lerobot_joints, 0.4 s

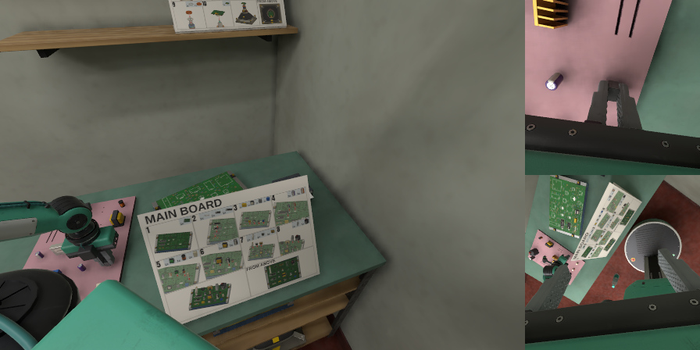R joints 146 4 -95 61 -38 103 -111, 459 76 1499, 8 18 -98, -4 -98 -19, 110. L joints 71 113 -109 117 78 -55 51, 236 612 810, -1 1 -100, 69 -73 -1, 12. Torso joints 642. Base. Camera 128 42 1442, 68 35 -65, 45 -89 0
{"right_j1.pos": 146.1, "right_j2.pos": 4.5, "right_j3.pos": -94.5, "right_j4.pos": 60.6, "right_j5.pos": -38.2, "right_j6.pos": 103.4, "right_j7.pos": -111.4, "right_grip.pos": 100, "left_j1.pos": 71.5, "left_j2.pos": 112.9, "left_j3.pos": -109.5, "left_j4.pos": 117.4, "left_j5.pos": 77.9, "left_j6.pos": -54.7, "left_j7.pos": 50.5, "left_grip.pos": 11, "t1.pos": 641.7, "forward.pos": 0.0, "left.pos": 0.0, "turn_left.pos": 0.0}

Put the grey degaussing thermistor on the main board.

{"right_j1.pos": 146.1, "right_j2.pos": 4.5, "right_j3.pos": -94.5, "right_j4.pos": 60.7, "right_j5.pos": -38.2, "right_j6.pos": 103.4, "right_j7.pos": -111.4, "right_grip.pos": 100, "left_j1.pos": 71.5, "left_j2.pos": 113.1, "left_j3.pos": -109.1, "left_j4.pos": 117.7, "left_j5.pos": 78.1, "left_j6.pos": -55.1, "left_j7.pos": 50.4, "left_grip.pos": 0, "t1.pos": 641.7, "forward.pos": 0.0, "left.pos": 0.0, "turn_left.pos": 0.0}
